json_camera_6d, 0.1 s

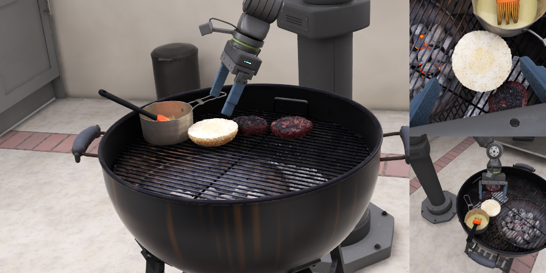R 37 -79 1390, -38 88 29, -19 -39 90, 110. Camera 1293, -9 -91 -41
{"arm": {"position": [0.037, -0.079, 1.390], "rotation": [-0.905, -0.283, -0.316, -0.194, -0.385, 0.902], "gripper": 0.110}}

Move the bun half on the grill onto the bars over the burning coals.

{"arm": {"position": [0.036, -0.081, 1.390], "rotation": [-0.905, -0.289, -0.313, -0.191, -0.382, 0.904], "gripper": 0.110}}
